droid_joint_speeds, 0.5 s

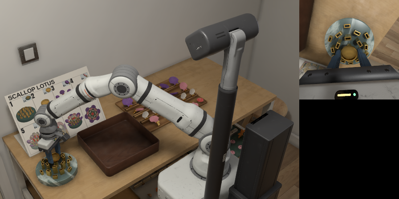R joints -43 51 75 -1 54 -165, 542 445 93, 0 -1 -100, -48 88 -1, 45. Torso joints 512. Base. Camera -575 844 1205, 62 -52 -59, -64 -77 0

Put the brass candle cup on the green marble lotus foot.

[0.00, 0.01, -0.01, 0.01, 0.01, 1.61, 0.68, 0.000, 0.000, 0.000, 0.000]
